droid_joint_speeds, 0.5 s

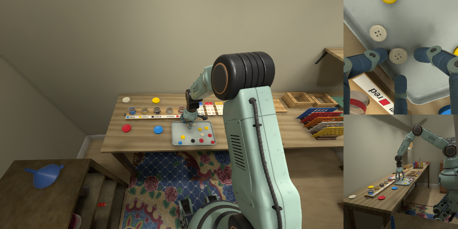R joints -4 40 98 -1 33 -111, 501 36 37, 0 0 -100, -43 90 0, 40, tips 0 -28 147, 24 14 147, -24 14 146. Torso joints 272. Base. Camera 47 201 734, 61 -7 -79, -12 -99 0

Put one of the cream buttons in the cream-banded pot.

[0.01, 0.09, -0.03, 0.00, -0.05, 0.00, 0.84, 0.000, 0.021, 0.000, -0.015, -0.009, 0.000, 0.013, -0.007, 0.000, 0.000, 0.000, 0.000, 0.000]
